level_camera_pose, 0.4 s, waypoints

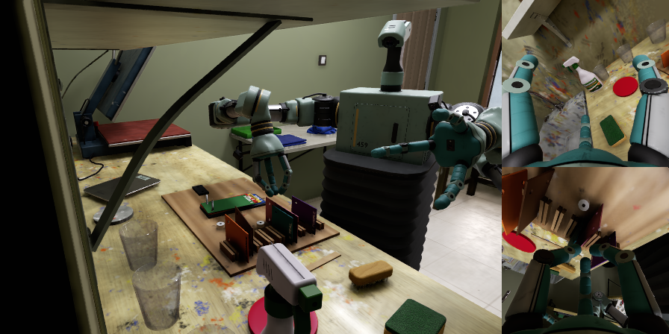R 62 329 778, 21 93 -32, 83 1 56, 15, tips 0 -16 147, 13 8 146, -13 8 146. L 279 158 512, -88 8 -47, -45 16 88, 142, tips 0 82 147, 71 -41 147, -71 -41 147. Base. Camera 445, 0 32 95, 100 1 0
R516582445521593468583501556015t500500500i500500500m500500500 L570540378412508453455516588142t500500500i500500500m500500500 B500500500

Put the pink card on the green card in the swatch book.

R516588444503600494585500553016
